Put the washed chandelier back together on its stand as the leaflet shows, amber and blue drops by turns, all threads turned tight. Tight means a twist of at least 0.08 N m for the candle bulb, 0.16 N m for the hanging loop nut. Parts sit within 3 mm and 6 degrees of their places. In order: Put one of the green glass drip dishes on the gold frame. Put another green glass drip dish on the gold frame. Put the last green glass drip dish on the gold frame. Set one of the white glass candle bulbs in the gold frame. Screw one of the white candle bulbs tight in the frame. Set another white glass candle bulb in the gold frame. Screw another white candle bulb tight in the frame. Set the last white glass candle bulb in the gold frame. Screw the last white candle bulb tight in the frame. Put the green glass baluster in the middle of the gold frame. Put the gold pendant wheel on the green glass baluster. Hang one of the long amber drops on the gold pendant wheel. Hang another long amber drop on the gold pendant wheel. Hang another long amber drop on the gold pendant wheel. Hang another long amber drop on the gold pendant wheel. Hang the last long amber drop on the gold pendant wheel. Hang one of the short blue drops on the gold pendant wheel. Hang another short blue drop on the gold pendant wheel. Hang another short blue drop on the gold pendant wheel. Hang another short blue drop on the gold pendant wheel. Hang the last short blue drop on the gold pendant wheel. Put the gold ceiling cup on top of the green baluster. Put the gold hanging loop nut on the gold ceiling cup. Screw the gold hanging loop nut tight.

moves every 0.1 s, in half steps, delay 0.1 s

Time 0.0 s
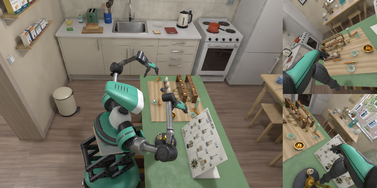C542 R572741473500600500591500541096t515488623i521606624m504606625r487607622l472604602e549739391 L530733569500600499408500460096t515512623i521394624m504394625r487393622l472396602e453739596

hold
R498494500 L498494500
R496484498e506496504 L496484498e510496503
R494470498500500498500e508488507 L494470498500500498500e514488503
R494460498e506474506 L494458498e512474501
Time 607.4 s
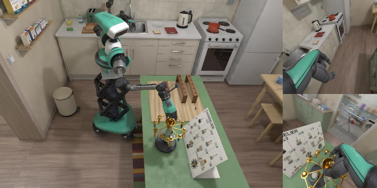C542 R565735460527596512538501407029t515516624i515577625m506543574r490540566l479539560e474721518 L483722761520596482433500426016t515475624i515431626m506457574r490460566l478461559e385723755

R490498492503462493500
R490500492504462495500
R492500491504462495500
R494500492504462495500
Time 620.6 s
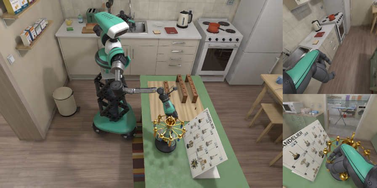C542 R577755479558582504506501400000t515537624i516559625m506544565r491541557l479540552e464730518 L483722761520596482433500426016t515475624i515431626m506457574r490460566l478461559e385723755

hold
hold
Rm500500499r500501499l500501499
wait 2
R498500501
R497502502
R497504502
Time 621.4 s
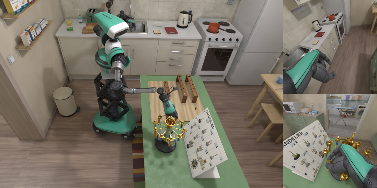C542 R577755479558582504506501400000t515537624i516559625m507545562r490542556l478542551e464730518 L483722761520596482433500426016t515475624i515431626m506457574r490460566l478461559e385723755

R498504501
hold
hold
hold
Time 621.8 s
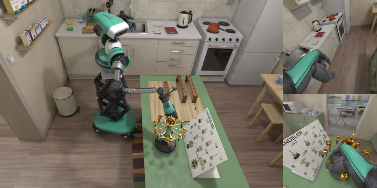C542 R577755479558582504506501400000t515537624i516559625m507545562r490542556l478542551e464730518 L483722761520596482433500426016t515475624i515431626m506457574r490460566l478461559e385723755

Rt501508498i501492498
Rt499500500i500499500
Rt500499500i500501500
Rt500499500i500501500
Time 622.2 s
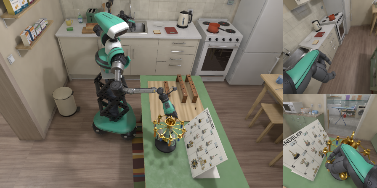C542 R577755479558582504506501400003t515535624i516561625m507545562r490542556l478542551e464730518 L483722761520596482433500426016t515475624i515431626m506457574r490460566l478461559e385723755

Rt501498500i500502500
Ri500503500
Rt500492500i499507500m500499504r500500503l500499503
Rr500499504
Rm500499508r500498507l501498506
